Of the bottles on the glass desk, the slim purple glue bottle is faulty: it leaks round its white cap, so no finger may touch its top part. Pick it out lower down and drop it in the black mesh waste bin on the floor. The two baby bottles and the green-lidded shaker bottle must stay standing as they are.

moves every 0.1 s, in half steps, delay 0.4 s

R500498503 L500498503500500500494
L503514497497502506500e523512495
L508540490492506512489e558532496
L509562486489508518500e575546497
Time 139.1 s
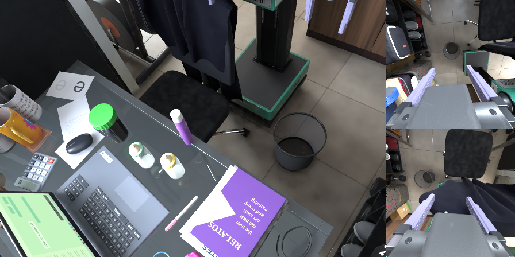C561 R474657449500600500422500563080e465623517 L557649394500600500422500563080e582624454

L505572482488510522495
L495576477487512525500
L486580475486514529494
L476580476486514532500e557580494
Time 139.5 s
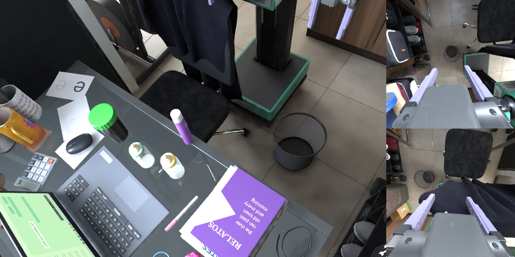C561 R474657449500600500422500563080e465623517 L558655392494600497424498565069e589627454

R500500503 L466574477489516532500e541570495
L453566478489516532500e527556494
L442562477489516532500e516540497
L432556478489514532500e506534489
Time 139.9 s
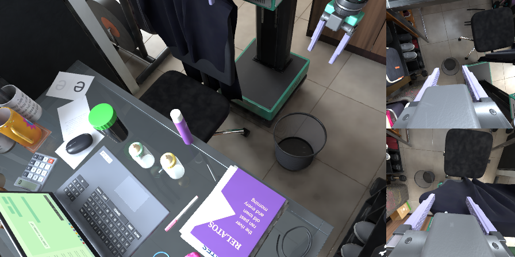C561 R474657449500600500422500563080e465623517 L556673386473595488432489573058e605642453

L422550476489514532500
L411544476489514532500
L403538477490512531500
L398528477490510528500
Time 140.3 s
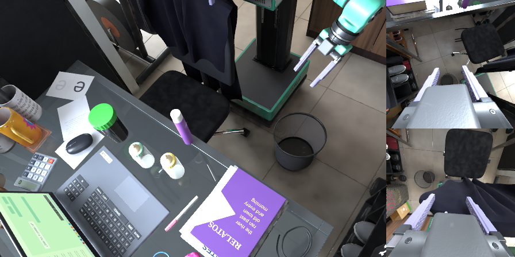C561 R474657449500600500422500563080e465623517 L545688381449585486445481582058e612655452

L396522478489508524500
L396518478488506519500
L395514477488504516500
L395510477487502515500
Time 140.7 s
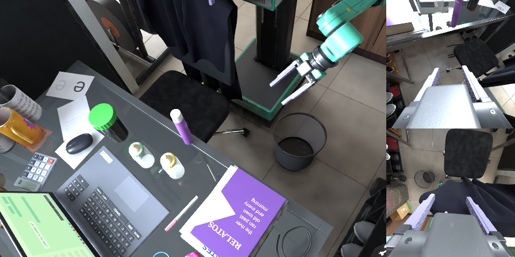C561 R474657449500600500422500563080e465623517 L524698375429569486460476588058e610664445

L395508477485498511500
L396508475484494506500
L397506472483492505500
L404506474483492502500
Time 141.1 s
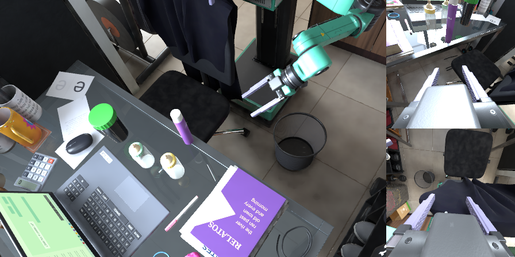C561 R474657449500600500422500563080e465623517 L500702370419557486468479592058e600681434

L416504476483490499500
L433504480485488498500
L446504482486486497500
L467504487490490495500
